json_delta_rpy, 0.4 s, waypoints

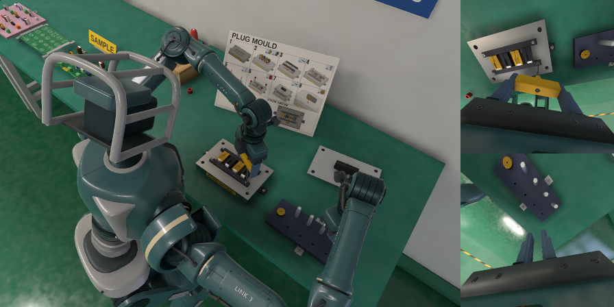R 380 -400 183, -1 0 -100, 97 -24 0, 16. L 340 -83 155, -6 2 -100, -18 -98 -1, 75. Base. Camera -48 -517 944, 37 49 -79, 82 -57 2

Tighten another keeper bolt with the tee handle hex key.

{"right": {"position": {"x": 1.1, "y": -0.5, "z": -0.7}, "rotation": {"roll": 0.0, "pitch": 0.1, "yaw": 0.0}}, "left": {"position": {"x": 1.6, "y": 0.6, "z": -11.0}, "rotation": {"roll": -0.6, "pitch": 0.3, "yaw": -24.7}, "grip": 0.60}}
